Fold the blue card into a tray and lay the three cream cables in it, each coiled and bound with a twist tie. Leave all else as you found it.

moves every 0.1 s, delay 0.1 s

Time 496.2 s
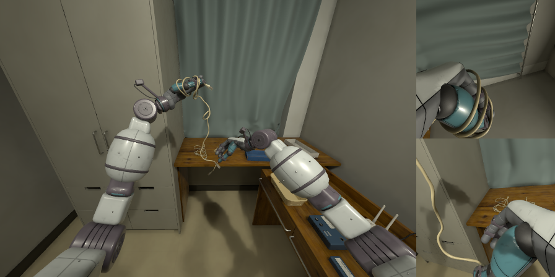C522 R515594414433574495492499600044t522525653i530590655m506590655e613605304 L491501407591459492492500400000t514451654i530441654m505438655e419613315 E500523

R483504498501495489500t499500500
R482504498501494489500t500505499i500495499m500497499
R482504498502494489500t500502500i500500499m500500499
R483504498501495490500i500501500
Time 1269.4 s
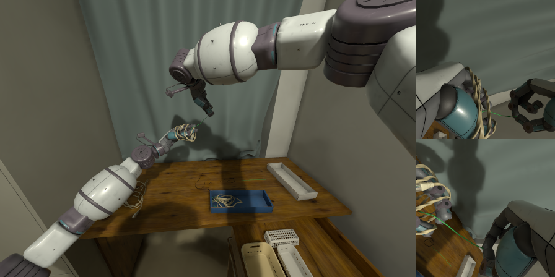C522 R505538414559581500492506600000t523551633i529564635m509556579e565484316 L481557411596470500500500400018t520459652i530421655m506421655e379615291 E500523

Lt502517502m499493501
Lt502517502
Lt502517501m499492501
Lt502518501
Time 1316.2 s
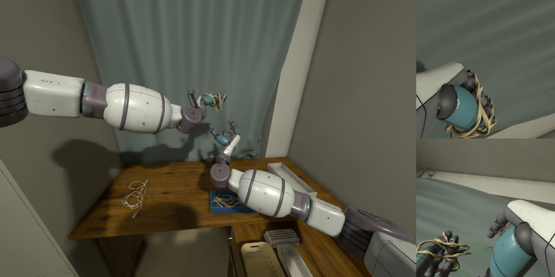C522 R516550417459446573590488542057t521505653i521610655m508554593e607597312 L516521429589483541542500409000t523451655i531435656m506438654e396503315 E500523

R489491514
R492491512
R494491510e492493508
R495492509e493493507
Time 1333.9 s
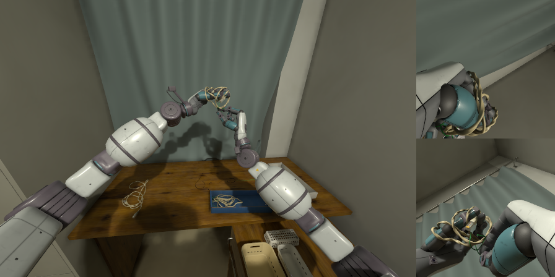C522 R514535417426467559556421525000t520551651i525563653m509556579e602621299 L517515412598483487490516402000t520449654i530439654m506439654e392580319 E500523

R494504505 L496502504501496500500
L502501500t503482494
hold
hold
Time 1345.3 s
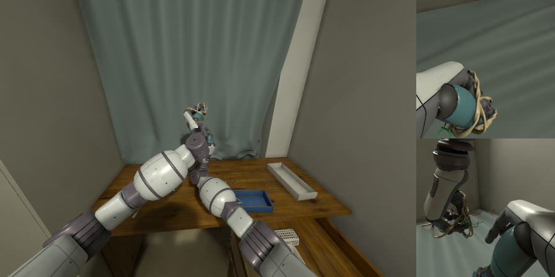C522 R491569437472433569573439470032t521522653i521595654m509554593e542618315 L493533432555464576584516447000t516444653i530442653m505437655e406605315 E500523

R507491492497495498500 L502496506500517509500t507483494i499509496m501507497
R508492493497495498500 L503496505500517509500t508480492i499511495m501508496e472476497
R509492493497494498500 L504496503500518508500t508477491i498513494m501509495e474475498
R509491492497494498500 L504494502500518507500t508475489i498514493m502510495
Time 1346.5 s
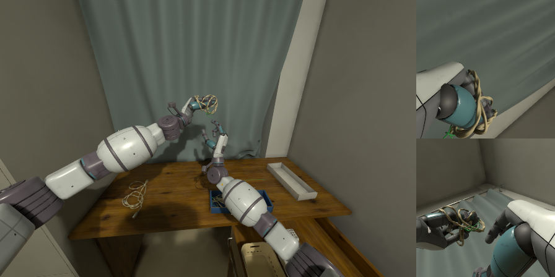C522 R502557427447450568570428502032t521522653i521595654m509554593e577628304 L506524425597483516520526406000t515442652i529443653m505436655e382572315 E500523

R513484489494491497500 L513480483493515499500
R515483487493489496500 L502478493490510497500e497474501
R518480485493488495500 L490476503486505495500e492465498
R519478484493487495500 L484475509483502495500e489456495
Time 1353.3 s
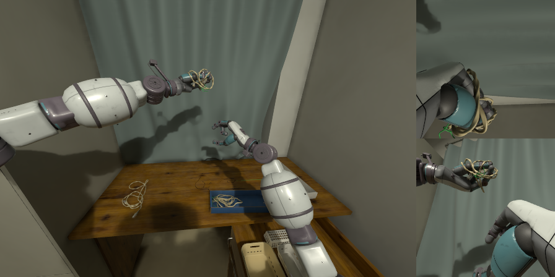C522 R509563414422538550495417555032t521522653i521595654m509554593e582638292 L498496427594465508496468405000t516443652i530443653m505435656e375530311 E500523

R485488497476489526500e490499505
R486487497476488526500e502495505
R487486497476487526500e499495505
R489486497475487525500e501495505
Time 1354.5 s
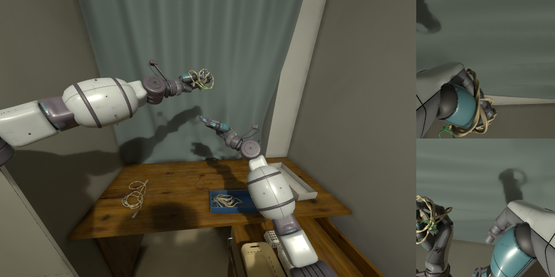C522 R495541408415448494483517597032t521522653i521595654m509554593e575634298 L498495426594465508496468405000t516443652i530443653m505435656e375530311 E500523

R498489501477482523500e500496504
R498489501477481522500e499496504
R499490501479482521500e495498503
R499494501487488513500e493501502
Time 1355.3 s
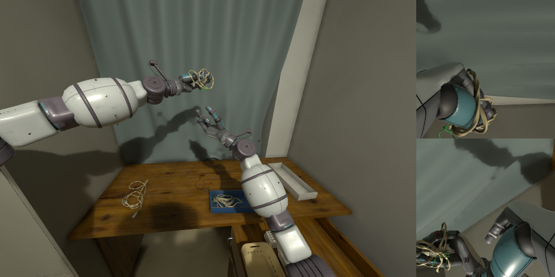C522 R495532409449414501437538568032t521522653i521595654m509554593e574633300 L498495426593465508496468405000t516443652i530443653m505435656e375530311 E500523

hold
L500501501
R499501500 L499501501
hold
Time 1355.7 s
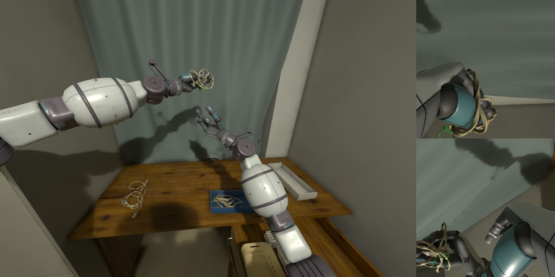C522 R495532409448414501437538568032t521522653i521595654m509554593e574633300 L498496427594465508496468405000t516443652i530443653m505435656e375530311 E500523

hold
hold
hold
R500496501491492509500e505496502
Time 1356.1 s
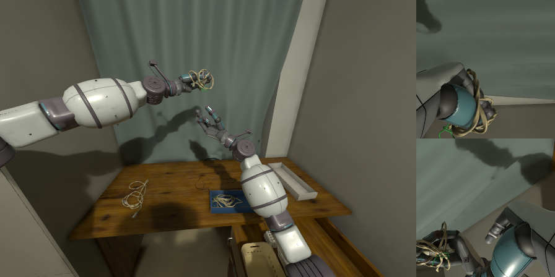C522 R494533409448414501437538568032t521522653i521595654m509554593e573633300 L497496427594465508496468405000t516443652i530443653m505435656e375530311 E500523

R500493502482483518500e500497503
R500491502479478521500
R500492502479477521500
R500492502480476522500
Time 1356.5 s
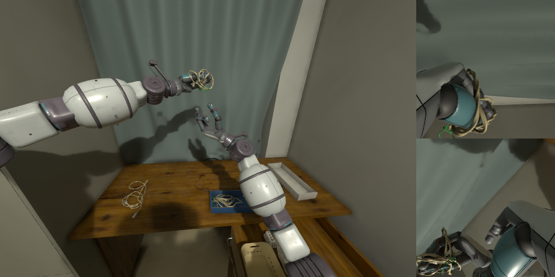C522 R495530410466407510419535546032t521522653i521595654m509554593e572632301 L497496427594466508496468405000t516443652i530443653m505435656e375530311 E500523

R500493501481476522500
R501494501482475521500
R502494501483475521500
R502495501483474521500e472505497
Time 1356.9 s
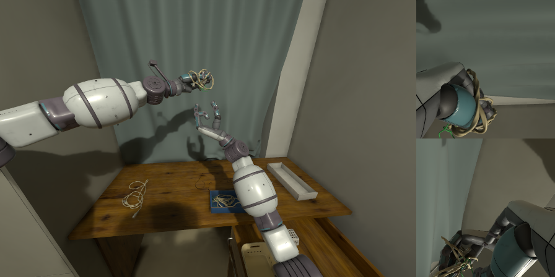C522 R497527412488405530401514506032t521522653i521595654m509554593e564634301 L497496427594465508496468405000t516443652i530443653m505435656e375530311 E500523

R503496500484474521500e472505497
R503496500485473522500e476504497
R504496500487475521500
R503497500492484513500
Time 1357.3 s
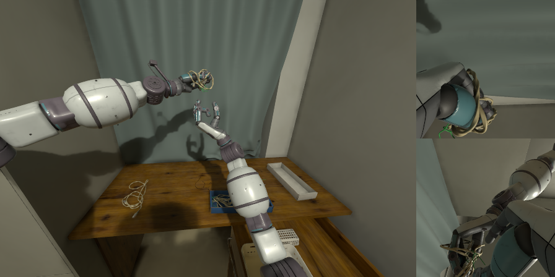C522 R498525413501414550407480469032t521522653i521595654m509554593e554636300 L497496427594465508496468405000t516443652i530443653m505435656e375531311 E500523

hold
hold
hold
hold
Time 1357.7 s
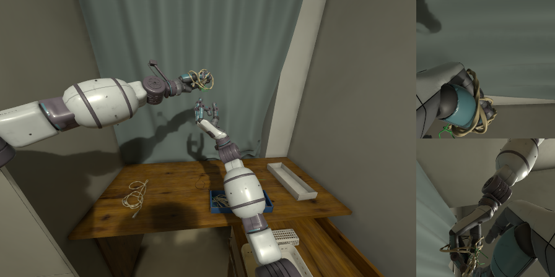C522 R499525413503418557415467458032t521522653i521595654m509554593e551636300 L497496427594465508496468405000t516443652i530443653m505435656e375530311 E500523

R497491500
R494482501
R493477501
R493481502
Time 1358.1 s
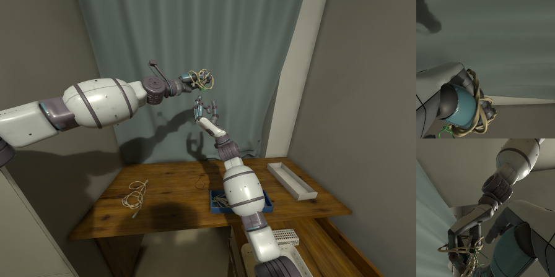C522 R498521413503417556415468458032t521522653i521595654m509554593e550634301 L497496427594465508496468405000t516443652i530443653m505435656e375530311 E500523

R494484502
R495486502
R496490503
R497491503
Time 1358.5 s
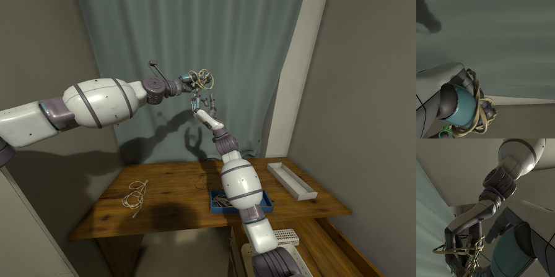C522 R496514414504418557415468458032t521522653i521595654m509554593e549631305 L497496427594465508496468405000t516443652i530443653m505435656e375530311 E500523

hold
hold
R500501500
hold
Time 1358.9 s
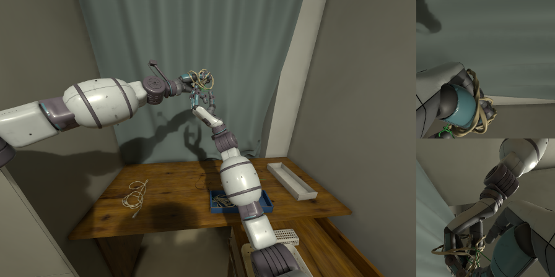C522 R495512415503418557415468458032t521522653i521595654m509554593e549629306 L497496427594465508496468405000t516443652i530443653m505435656e375530311 E500523

Rt500502500i500499500
Rt500505500i500496500
hold
Rt500504500i501496500
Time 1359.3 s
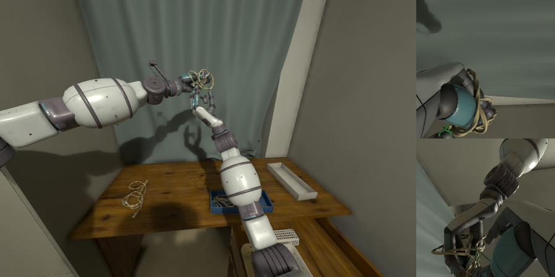C522 R495512415503418557415468458029t521525653i522593654m509554593e549629306 L497496427594465508496468405000t516443652i530443653m505435656e375530311 E500523

Rt500504500i501496500
Ri501496500
Rt500503500i500496500
Rt500503500i500496500
Rt500504500i500496500
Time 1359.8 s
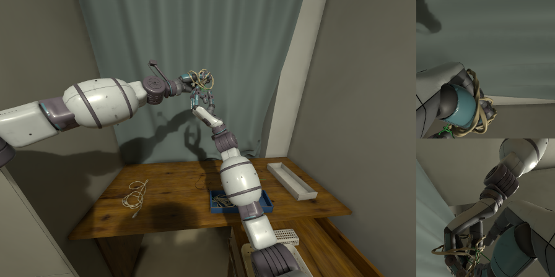C522 R495512415503418557415468458022t522529653i523588654m509554593e549629306 L497496427594465508496468405000t516443652i530443653m505435656e375530311 E500523

Rt500504500i500496500
Rt499504500i500496500
Rt500504500i501496500
Rt500504500i501496500
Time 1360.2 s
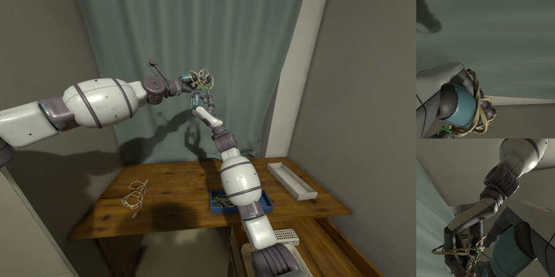C522 R495512415503418557415468458015t522533653i523583655m509554593e549629306 L497496427594465508496468405000t516443652i530443653m505435656e375530311 E500523

Rt500504500i500496500
Rt500504500i500496500
Rt500504500i500496500
Rt500504500i501496500
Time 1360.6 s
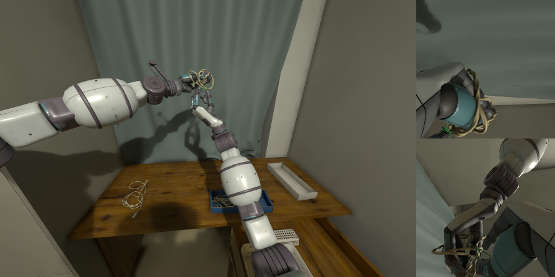C522 R495512415503418557415468458008t522538653i523578655m509554593e549629306 L497496427594465508496468405000t516443652i530443653m505435656e375530311 E500523

Rt500504500i501496500
Rt500504500i501496500
Rt500504500i500496500
Rt500504500i500496500
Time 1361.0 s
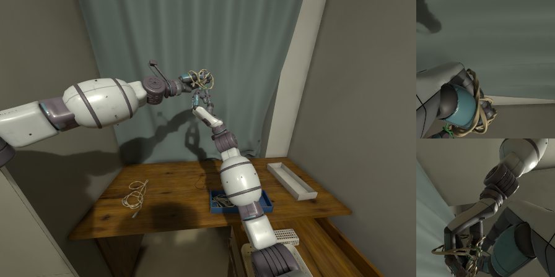C522 R495512415503418557415468458001t522543653i524573655m509554593e549629306 L497496427594465508496468405000t516443652i530443653m505435656e375530311 E500523

Rt500504500i500496500
Rt499504500i500496500
Rt499504500i500496500
Rt500504500i501496500
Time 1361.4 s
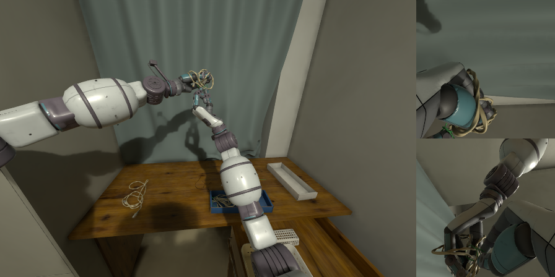C522 R495512415503418557415468458000t522547653i524569655m509554593e549629306 L497496427594465508496468405000t516443652i530443653m505435656e375530311 E500523

Rt500505500i501495500
Rt500505500i501495499
Rt500506500i501495499
Rt501507497i501494498
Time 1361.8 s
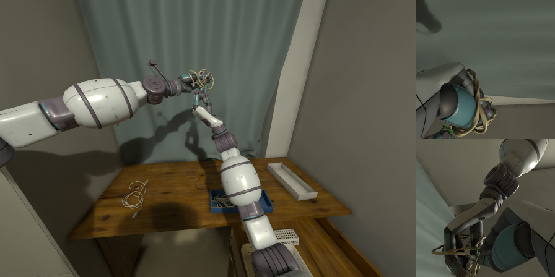C522 R495512415503418557415468458000t521550654i525566655m509554593e549629306 L497496427594465508496468405000t516443652i530443653m505435656e375530311 E500523

Rt502518493i503482494m500500497
Rt503529487i505471487m500499496
Rt504532486i505469485
Rm500500496
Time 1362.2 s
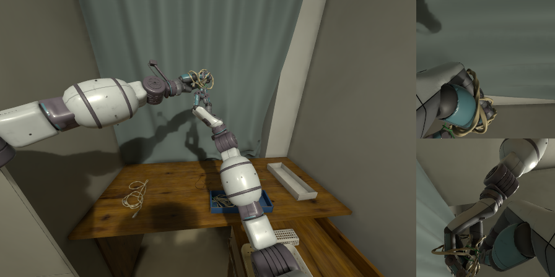C522 R495512415503418557415468458000t521551654i526565655m509554591e549629306 L497496427594465508496468405000t516443652i530443653m505435656e375530311 E500523

Ri505470486m500500496
Rm500500496
Rm500500496
Rm500500496
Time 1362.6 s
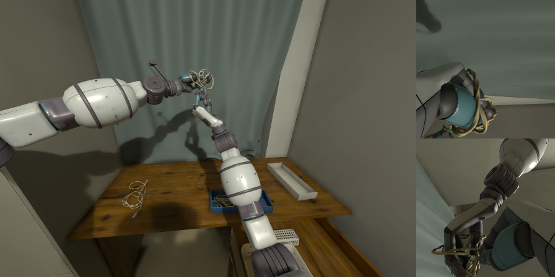C522 R495512415503418557415468458000t520552653i526565655m509554586e549629306 L497496427594465508496468405000t516443652i530443653m505435656e375530311 E500523

Rm500500496
Rm500500496
Rm500501497
hold
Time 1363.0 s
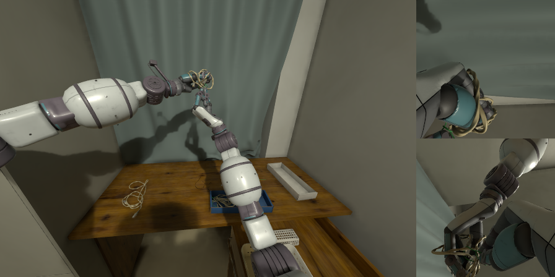C522 R495512415503418557415468458000t520552653i526565655m509554581e549629306 L497496427594465508496468405000t516443652i530443653m505435656e375530311 E500523

R500501499m500502499
hold
hold
hold
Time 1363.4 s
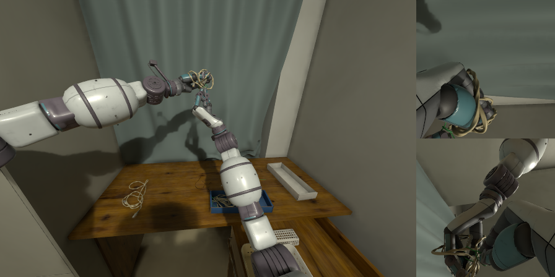C522 R495512414503418557415468458000t520552653i526565655m509556579e549629306 L497496427594465508496468405000t516443652i530443653m505435656e375530311 E500523

hold
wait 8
R500498501503507500500e493499500 L500497500
R499496503507514499500e492498501 L501495500
R498495503509517499500e494496503 L501493500500500499500
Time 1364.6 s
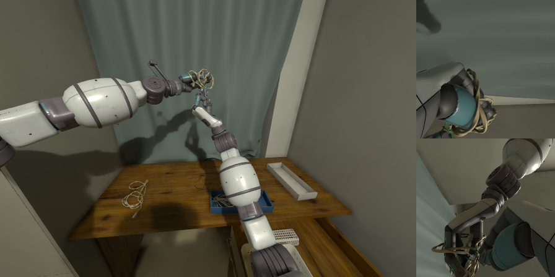C522 R495512415505417555414468461000t520552653i526565655m509556579e548629306 L497496427594465508496468405000t516443652i530443653m505435656e375530311 E500523

R499496504509518499500e496496504 L500494501
R500495504508518499500e497495504 L501494501
R500495504509517498500e498494505 L501493500500500499500
R500494503509517498500e498492506 L501493500
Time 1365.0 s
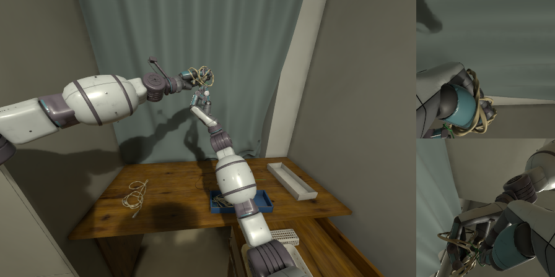C522 R495509416517410539405474483000t520552653i526565655m509556579e546627308 L498492427593465508496468405000t516443652i530443653m505435656e376529311 E500523

R500496504509517498500e499492507 L500494501500500499500
R500495504510516498500e498491507 L500493500500500499500
R500496505510516498500e496490508 L501495500
R501495504511516498500e495489508 L501493500500500499500
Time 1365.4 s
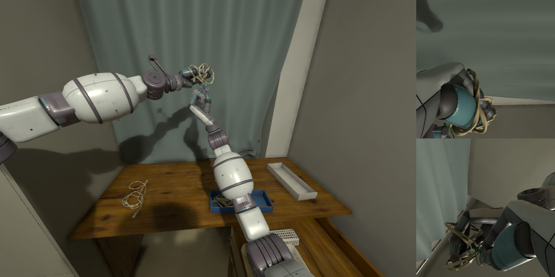C522 R495507417521405521402479502000t520552653i526565655m509556579e545624311 L498490427593463508495468405000t516443652i530443653m505435656e376528312 E500523

R501494504511516497500e495488508 L501492500500500499500
R502495505511516497500e497487509 L500494501499500499500
R502495505511515497500e499486510 L501493500
R502494505511515497500e501484511 L501493500500500499500
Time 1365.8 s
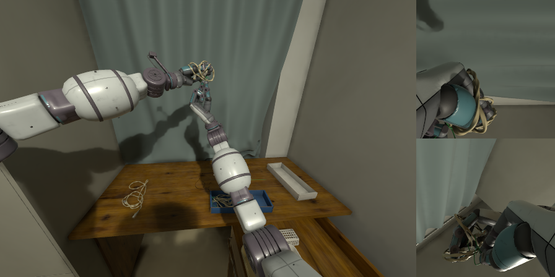C522 R496505418520402500404480522000t520552653i526565655m509556579e543619314 L498487427592462508495467406000t516443652i530443653m505435656e377527312 E500523

R502494505512515496500e502483512 L501493500
R502494505512515496500e504482512 L500495501500500499500
R503495505512514495500e507481512 L500494501
R503492504512514495500e507479512 L500493500500500499500
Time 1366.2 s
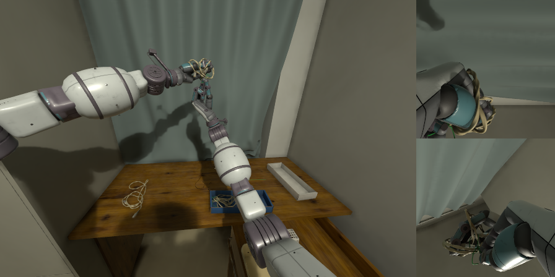C522 R496502419512403479410480538000t520552653i526565655m509556579e544612319 L498484428592461508494467406000t516443652i530443653m505435656e378525312 E500523

R504493504512514495500e506479512 L501492499500500499500
R503493504513513494500e504479512 L501494500
R503493504513513493500e503479511 L500494501500500499500
R504493504513513493500e501479510 L500494501e502503502
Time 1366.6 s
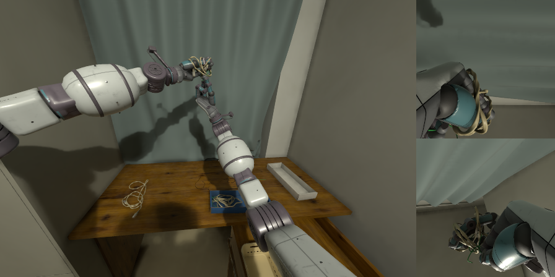C522 R497499420498408460417479552000t520552653i526565655m509556579e546603324 L499481428591460508494467406000t516443652i530443653m505435656e379524312 E500523

R504493504513513494500e499479509 L500493500500500499500e502503502
R504493504512513493500e502479509 L501494500499500499500e502502502
R503492503512513492500e507478509 L501493500e502500501
R505491503513513492500e511476509 L501493500500500499500e502498501
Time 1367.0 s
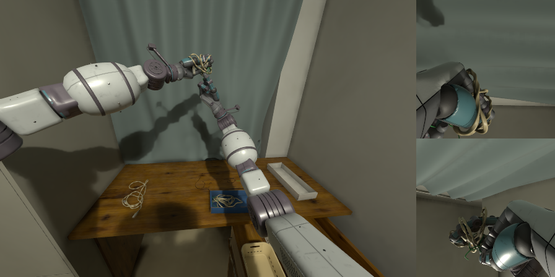C522 R498497421480418446426477563000t520552653i526565655m509556579e547594328 L499478428590458508493467406000t516443652i530443653m505435656e379525313 E500523

R505492503513513492500e513477508 L501494500500500499500e502498501
R505493503512513491500 L501495500500500499500e502498501
R504491502512512491500 L501493500500500499500e502498501
R504493502512512491500 L501495500500500499500e502498501
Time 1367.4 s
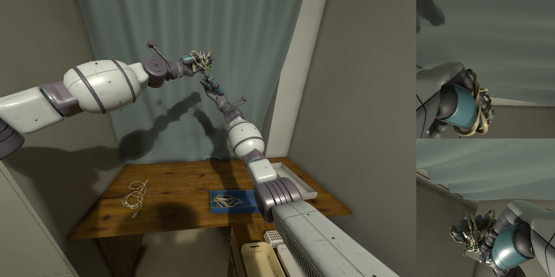C522 R499495421460432438435473571000t520552653i526565655m509556579e552585331 L499476428590457508493467406000t516443652i530443653m505435656e380525313 E500523

R504495502511512490500 L500497500e501500501
R504494501512513490500 L499496500500500499500e500500500
R504495501512513490500 L500497499e500500500
R503496500511512490500 L500498499500501499500e500500500
